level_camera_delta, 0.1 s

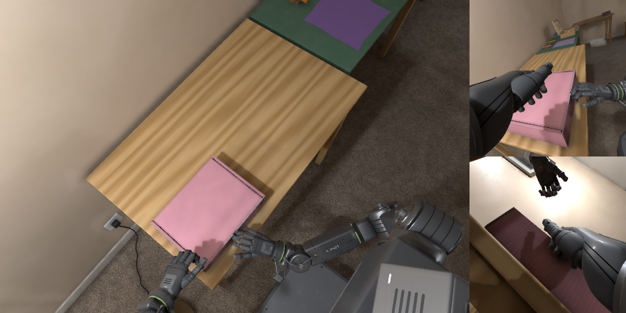R -36 1091 174, -84 42 34, -44 -90 3, 0, tips 54 80 67, 19 68 88, 4 71 93, -11 66 89, -27 57 76. L -138 929 67, 44 88 16, -7 21 -98, 0, tips 54 -80 67, 20 -68 88, 4 -71 93, -11 -66 88, -27 -58 77. Base. Camera 1116, -4 92 40, 100 4 0

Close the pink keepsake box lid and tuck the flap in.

R500500500500500500501t501499500i500500500m501500500r500500500 L500500501t500500500m500500500r500500500 B500500500
